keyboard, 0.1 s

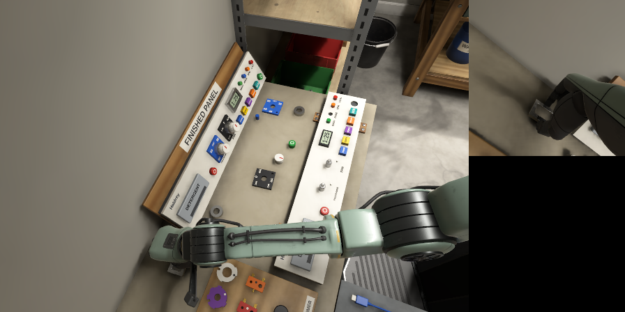R -227 777 159, 0 100 0, -95 0 32, 22, tips 20 28 148, 20 84 150, 8 53 86, -13 48 76. Camera 1646, -9 85 51, 99 10 0

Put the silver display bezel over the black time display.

> d1 r3 s1 x15 middle 0 0 -1 ring 0 0 -1
